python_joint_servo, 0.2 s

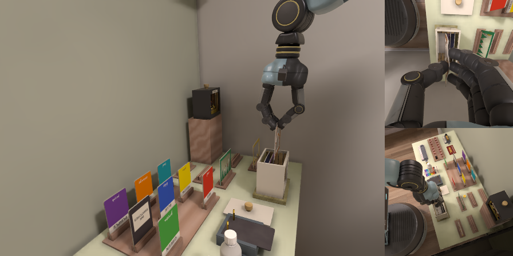R joints 6 2 0 114 1 59 -14, 575 -50 230, 8 1 -100, 99 13 8, 0, tips 0 -12 175, 30 7 177, 0 9 179, -30 7 177. Torso joints 236. Base. Camera 413 571 386, 59 -76 -27, -80 -60 -6
arm.servo_j([0.113, 0.037, 0.006, 1.992, 0.020, 1.030, -0.246])
arm.gripper.move(0.000)
arm.move_thumb(0.000, -0.012, 0.175)
arm.move_index(0.030, 0.007, 0.177)
arm.move_middle(0.000, 0.009, 0.179)
arm.move_ring(-0.030, 0.007, 0.177)
torso.move(0.236)
base.move(0.000, 0.000, 0.000)

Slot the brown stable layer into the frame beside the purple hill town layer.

arm.servo_j([0.111, 0.036, 0.008, 2.000, 0.026, 1.020, -0.245])
arm.move_thumb(0.000, -0.008, 0.174)
arm.move_index(0.030, 0.006, 0.177)
arm.move_middle(0.000, 0.002, 0.176)
arm.move_ring(-0.030, 0.006, 0.177)
